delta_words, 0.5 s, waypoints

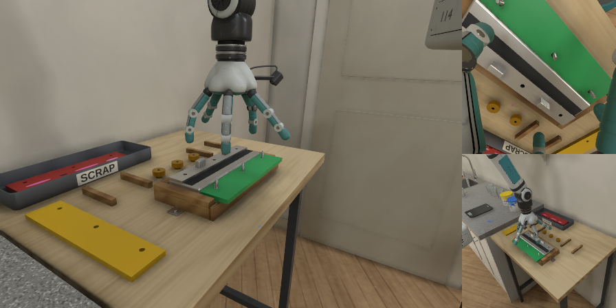R 1 147 559, 1 100 0, -65 1 -76, 151, tips 0 -83 146, 112 -36 130, 49 67 147, -49 67 147, -111 -36 130. Base. Camera 258, 1 32 95, 100 -3 0

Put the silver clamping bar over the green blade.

R left 10 down 22 away 10 ccw 28 close 1t500500500i501500500m499499500r500500500l499500499
